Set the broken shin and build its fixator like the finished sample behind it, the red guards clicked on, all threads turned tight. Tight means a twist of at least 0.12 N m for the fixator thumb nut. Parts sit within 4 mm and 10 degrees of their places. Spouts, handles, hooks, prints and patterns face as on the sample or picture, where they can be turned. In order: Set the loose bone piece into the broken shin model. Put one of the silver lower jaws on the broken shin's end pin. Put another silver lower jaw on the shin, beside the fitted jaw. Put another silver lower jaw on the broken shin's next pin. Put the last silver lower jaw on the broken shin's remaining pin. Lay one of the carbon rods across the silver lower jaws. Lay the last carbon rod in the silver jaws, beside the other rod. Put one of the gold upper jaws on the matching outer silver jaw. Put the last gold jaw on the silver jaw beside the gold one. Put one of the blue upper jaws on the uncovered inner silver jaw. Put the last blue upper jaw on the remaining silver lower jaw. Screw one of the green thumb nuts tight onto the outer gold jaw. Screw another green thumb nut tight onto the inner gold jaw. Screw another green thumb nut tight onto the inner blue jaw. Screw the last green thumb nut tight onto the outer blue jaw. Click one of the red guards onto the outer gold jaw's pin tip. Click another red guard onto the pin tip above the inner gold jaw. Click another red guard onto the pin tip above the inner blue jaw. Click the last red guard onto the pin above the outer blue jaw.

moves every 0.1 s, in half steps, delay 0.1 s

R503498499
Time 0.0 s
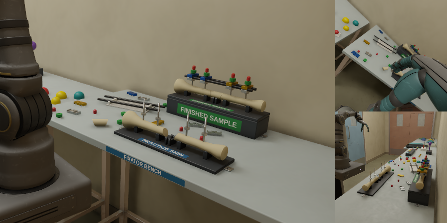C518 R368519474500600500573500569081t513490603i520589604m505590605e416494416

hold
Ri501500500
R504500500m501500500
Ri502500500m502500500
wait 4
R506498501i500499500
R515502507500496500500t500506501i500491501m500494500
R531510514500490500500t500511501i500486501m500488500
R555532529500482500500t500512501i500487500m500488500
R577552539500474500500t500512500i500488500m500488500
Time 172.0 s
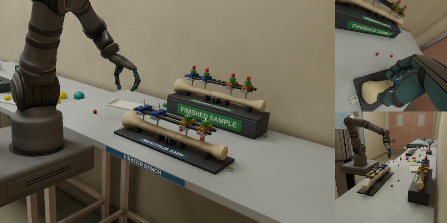C518 R465569515501600500599499490033t512516604i520562605m506562605e434497441

R395532546499456502500e494494525
R393534543499456502500e489492530
R392536540502456501500e481490535
R389538536502456501500e474490538
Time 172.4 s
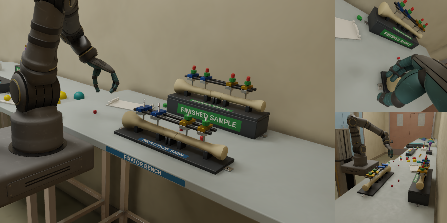C518 R445575523501600500599499517033t512516604i520562605m506562605e432496446

R389542533501458503500e465488542
R388546531499458502500
R390550527499460502500
R397556524501462503500
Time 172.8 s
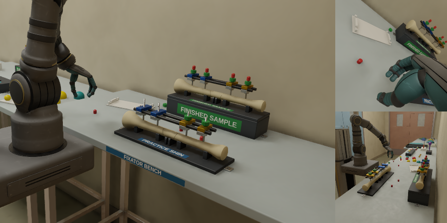C518 R424582529501600500590499543033t512516604i520562605m506562605e426494453

R406560520501466503500
R432556512502476501500
R461546507502486501500
R485528502
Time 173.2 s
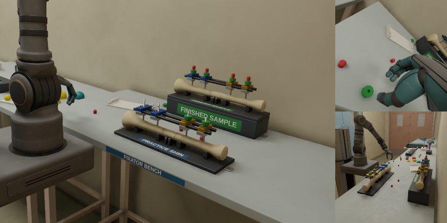C518 R407593533501600500579499561033t512516604i520562605m506562605e412494461

R497512501499498502500
hold
hold
hold
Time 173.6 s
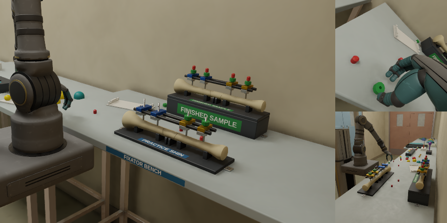C518 R404597533500600500577500563033t512516604i520562605m506562605e409494463

hold
hold
R504498500
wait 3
R501508498
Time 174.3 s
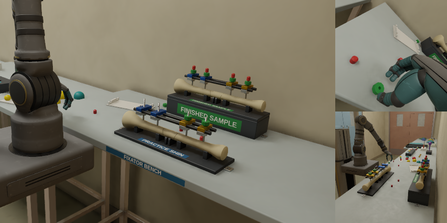C518 R405597533500600500577500563033t512516604i520562605m506562605e409494463

R501516498500502500500
R501524498
R503524499t500502500i500499500m499498500
R503524499t500505500i500496500m499496500
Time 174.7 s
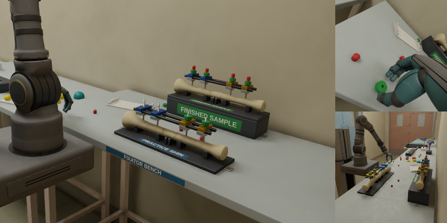C518 R405600533500600500578500563033t512516604i520562605m506562605e407495465

R503520499
Rt500504500i500496500m500496500
Rt500503500i500496500m500496500
Rt500503500m500496500
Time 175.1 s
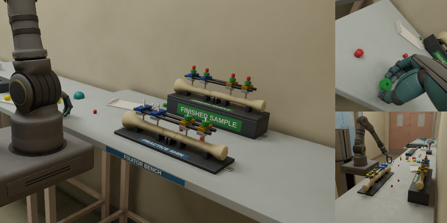C518 R405603532500600500578500563023t512521604i520557605m505557605e403496467

Rt500503500i500496500m500496500
Rt500504500i500496500m500496500
Rt500499500i500501500m500496500
Rm500498500
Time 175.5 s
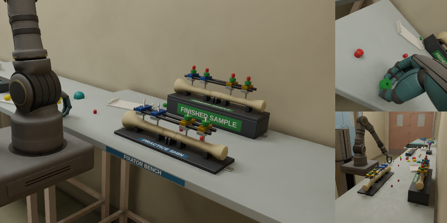C518 R405603532500600500578500563017t512523605i520554605m505552605e403496467

Rt501505499i500498500m500500499
Rt501510498i500495499m500499499
Rt501506499i500497500m500500499
R503488499t500505499i500497499m500498499
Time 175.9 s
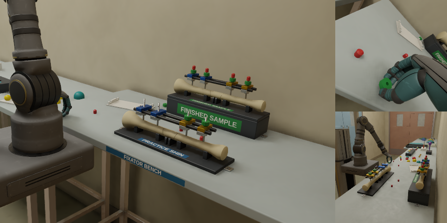C518 R405603532500600500578500563016t513525604i520554605m505552605e403496467

R506476501t500506499i499496499m500497499
R525468506
R548468513502498501500t501507498i499496499m500497499
R581466521t501508498i499495499m500497499
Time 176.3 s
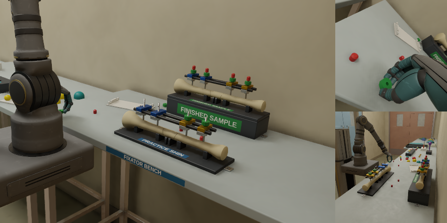C518 R407599533500600500578500563016t512525604i520554605m505552605e407495465

R604466525500496500500
R617466524500496500500t501508498m500496499
R621468520500494500500
R623466513501494498500t501509498
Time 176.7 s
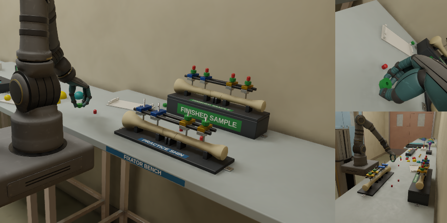C518 R425593538500600500576500565016t513525604i520554606m505552605e415494461

R623466509501494498500t501511497i500494498
R622466503501494498500m500496498e534502479
R621466496500494500500t501510497i499494498
R620466486500492500500
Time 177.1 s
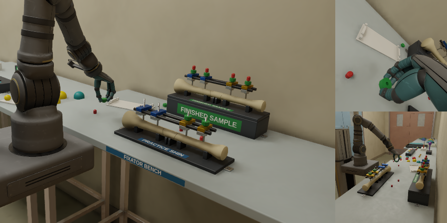C518 R447587539500600500574500568015t512525604i520554605m505552605e422494457

R620464475500492500500
R614464462501492498500e550514448
R609464451499492497500e559522433
R601464437499492497500e562532413
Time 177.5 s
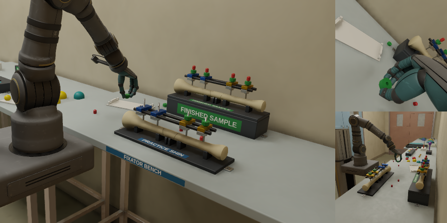C518 R468580535500600501570500571015t512525604i520554605m505552604e429495450

R595466424498492499500
R582466411500492500500
R571468402500492500500
R559470395500494500500e510562391
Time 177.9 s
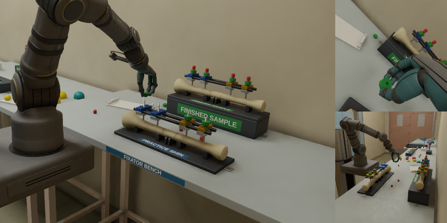C518 R485574521500600500566500575015t512525604i520554605m505552604e440502433

R549472392498494499500e496566395
R537476389498494499500
R527480393498494499500
R518488413499494502500
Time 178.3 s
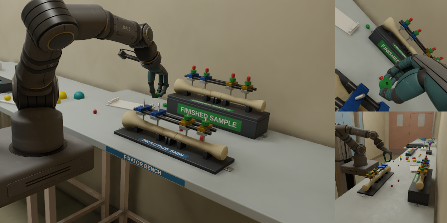C518 R494569501500600501563499577015t512525604i520554605m505552604e440514414

R511496439
R506500471
hold
hold
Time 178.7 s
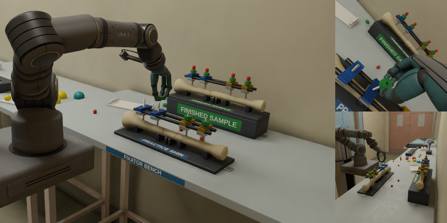C518 R496568490500600500561500579015t512525604i520554605m505552604e436521405

R502500501
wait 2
R502502501502500501500
R503504502505500503500
R503510502505500503500
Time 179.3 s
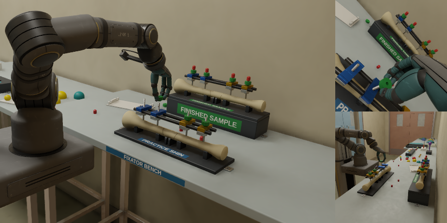C518 R496568490499600501562500579015t512525604i520554605m505552604e436521405

R502516501503500502500
R499526502
R499532502
R502532501e505506496
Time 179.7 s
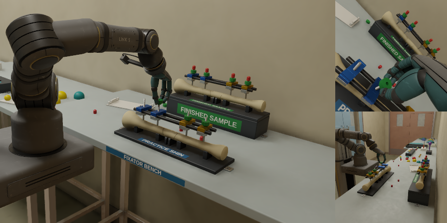C518 R496572490498600503562499579015t512525604i520554605m505552604e436522404

R502526501
R502516501
hold
hold
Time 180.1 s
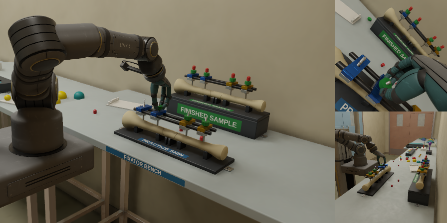C518 R496576490498600503562499579015t513525604i520554605m505551604e437523404

R508500514497500498500t501508498i500495499m500497500
R513500524495500497500t500503500i500498500m500499500
R510500530495500497500t500501500i500501500m500501500
R502502527t501503499i500504500m500503500
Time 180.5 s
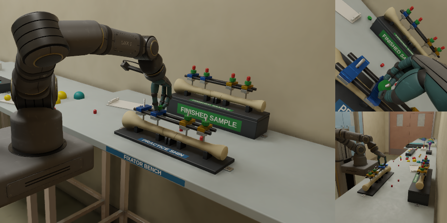C518 R497576492499600501562500579020t512518605i520551605m505550604e438521406

R498502527t502506499i500505500m500504500
R500502528t503508499i500504500m500504500
R510502527t502507498i500506500m500507500
R522502522t500506498i500506500m500507500
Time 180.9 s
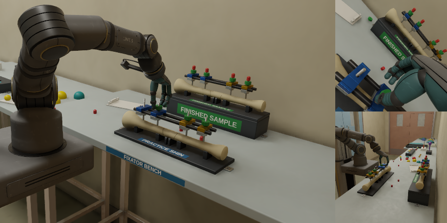C518 R496576496500600500562501579031t514513605i520557605m505555604e440518409

R530500511t497506499m500506501
R533500499t495505499
R529500487t493502500
R521500477t493499500
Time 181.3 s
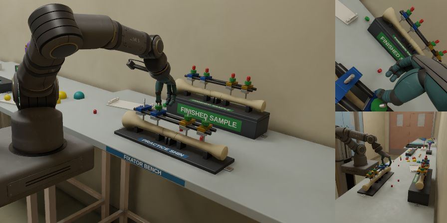C518 R501576498500600500562500579028t516521604i520562605m506562605e443517412

R509500470t494496500
R497500470t496494501
R486500477t498493501
R479500485t500494501e479508480
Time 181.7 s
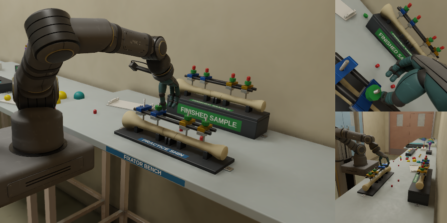C518 R502576493500600500562500579030t509519604i520562605m506562605e442519409

R475502494t503498500e482504487
R475502503t504500500e485500493
R477500514e492492505
R484500523e501490510
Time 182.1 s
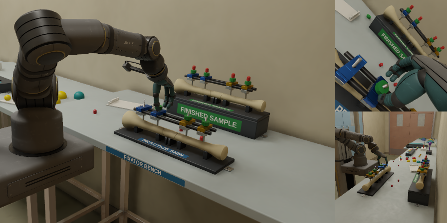C518 R498576492500600500562500579034t510516604i520562605m506562605e439520407

R495498527t503501500
R504500528t503503500
R515500525t503505500
R523500521t501507500
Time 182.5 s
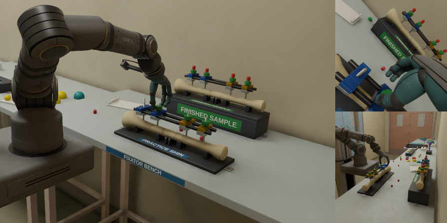C518 R496576496500600500562500579038t514512605i520562605m506562605e440518409

R530500511t499508500
R532500501t497506500
R531502488t494504499
R523502477t493501499
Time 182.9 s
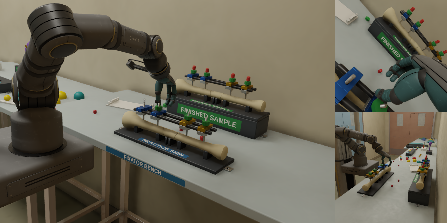C518 R501576499500600500562500579029t518521605i520562605m506562605e443517412

R511502470t493497500
R498500468t495495501
R485500475t497493501
R477500484t499493501
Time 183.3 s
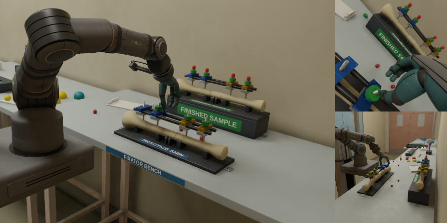C518 R502576493500600500562500579028t510522604i520562605m506562605e442519409

R474502496t500494500
R475500503t502495500
R480500514t503497500e496496500
R485500521t504498500
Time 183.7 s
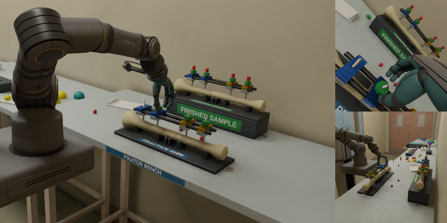C518 R498576492500600500562500579035t509515604i520562605m506562605e438519407

R495500527t504500500
R504500528t503502500
R513500524t503504500
R521500520t501506500
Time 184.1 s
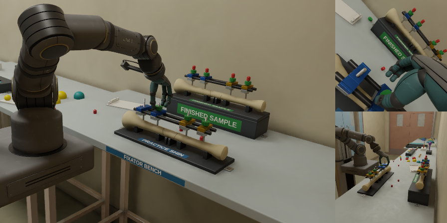C518 R496576496500600500562500579039t514510605i520562605m506562605e440518409

R529500510t499508500
R534500502t497508500
R531502488t494507500
R524502475t491504500
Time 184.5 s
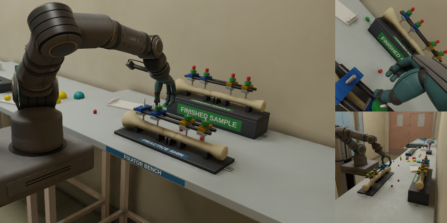C518 R501576499500600500562500579031t519519605i520562605m506562605e443517412

R510502468t492500500
R498502468t494497500
R485502475t496494500
R477500484t499493500
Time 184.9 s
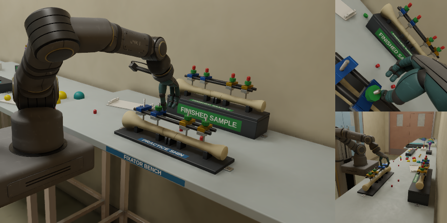C518 R502577493500600500562500579027t510522604i520562605m506562605e442519410

R474500496t502495500e482504487
R476500504t503497500
R479500515t504498500
R484500523t505500500
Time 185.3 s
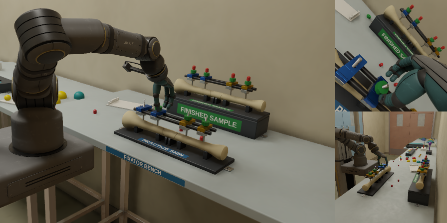C518 R498577492500600500562500579034t509515604i520562605m506562605e439520407

R493500526
R504500528t505503500
R513500524t503505500
R523500521t501506500
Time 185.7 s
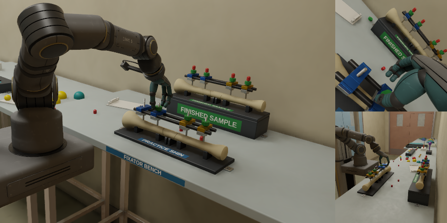C518 R496577496500600500562500579038t515512604i520562605m506562605e439517409

R529500510t499507500
R532500501t497506500
R530502485t494504500
R525502478t492501500
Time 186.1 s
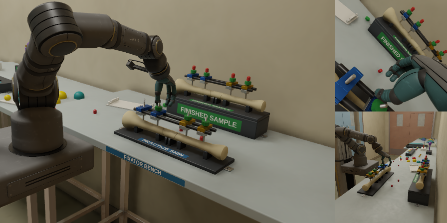C518 R501576499500600500562500579029t519520604i520562605m506562605e443516412

R515502479t492498500
Rt494495500
Rt497494500
Rt501496500
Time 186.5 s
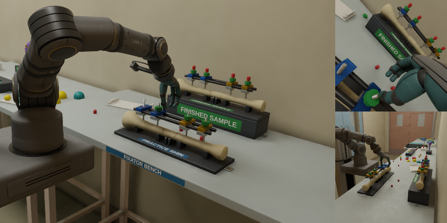C518 R503577495500600500562500579030t510520604i520562605m506562605e443518411

Rt502498500
R500500500t503499500
R496500491
R490500482t503498501
R482500480e479510480
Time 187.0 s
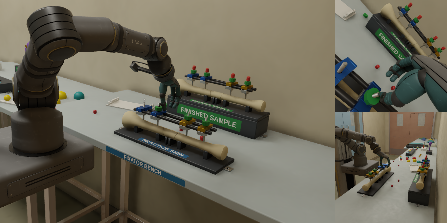C518 R503577495500600500562500579031t512519604i520562605m506562605e443518411

R477500484e478508482
R473500495t503496500e481504489
R474502505t504497500
R479500515
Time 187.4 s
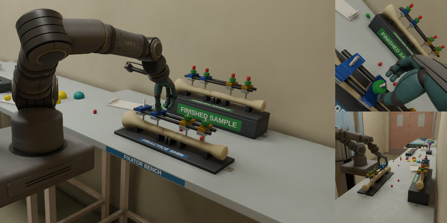C518 R499577492500600500562500579034t512515605i520562605m506562605e439520407

R483500520
R482500510t502501500
R480500495t502502500
R493500481t500503500
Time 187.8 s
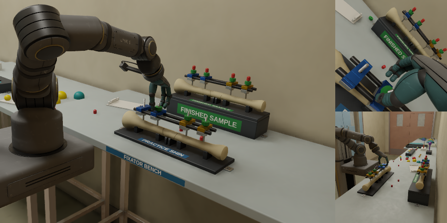C518 R495577494500600500562500579036t514514605i520562605m506562605e438518408

R508500479500498500500t499503500i500498500m500499500
R514500488500484500500t498504499i500499500m500498499
R510500495500466500500t499512497i500495499m500494498
R504498500500436500500t499503500i500499500m500499500e557584471
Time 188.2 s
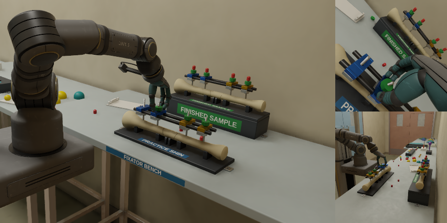C518 R496577491500600500557500582030t513518604i520561605m505560605e436520405

R502500501500410500500t500508499i500496500m500496500e569582486
R502502501499392502500t499495501i500501501m500503501e571552510
R502502501500390500500t500499501i500500501m500499501e566518533
R501498503500410500500t500497501i500496500m500496501e553500537
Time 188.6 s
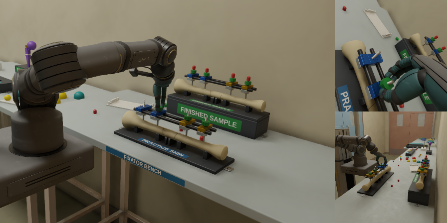C518 R496577490499600500505500600024t513522604i520559605m506558605e447533403

R501498503501436498500t500499500m500495500e537494532
R501498503500466500500t500499500i500494500m500494500
Ri500495500m500494500
Ri500499500m500499500
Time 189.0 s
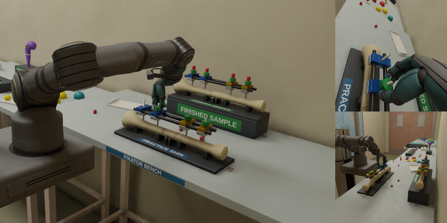C518 R496577491499600500468499595021t513520604i520554606m506553606e455533409

Rt500507499i499498499m500497498
Rt501516496i499493497m499493496
Rt502524491i498489495m499489494
Rt503524491i498488496m499488494
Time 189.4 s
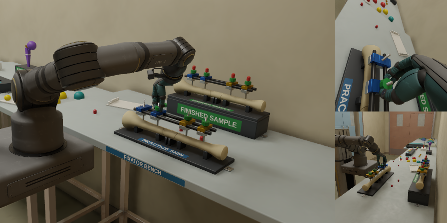C518 R496577491499600500468500595016t512524604i520553605m505552605e455533409

Ri498487495m500487494
hold
R500498500500502500500i498486495
R498498499500516500500t503523491
R498498499500536500500
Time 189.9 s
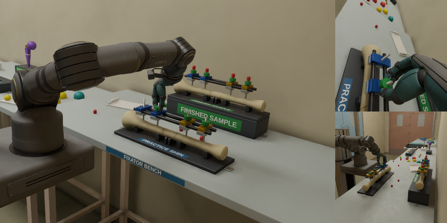C518 R496577491499600500468500595014t513525604i520553605m506551605e455533409

R498498499498570499500
R498498499498598499500
R498498499500618500500
R500496500501626498500
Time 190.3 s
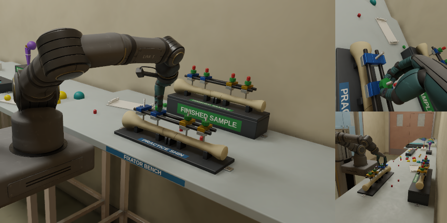C518 R496577491500600499505501600014t512525604i520552605m507551605e446525407

R500496500501628498500
R500496500501628498500
R499498502503624499500e399410663
R499502502502620501500
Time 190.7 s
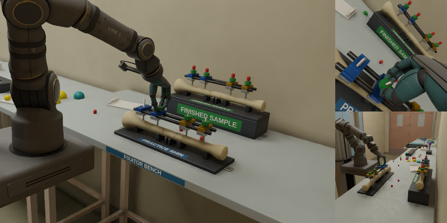C518 R496576490501600499574500567015t512525604i520553605m507552605e422501424

R499502502502620501500
R502500501500624500500t507523491i498488496
R502500501500626500500
R502498501498624499500
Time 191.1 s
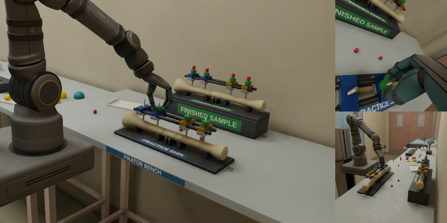C518 R496577491499600500600501497014t509525604i520552605m507552605e414493447

R502498501498602499500t510524491
R502498501498576499500
R498500499500544500500t511525490i498490496m497485493
R498500499
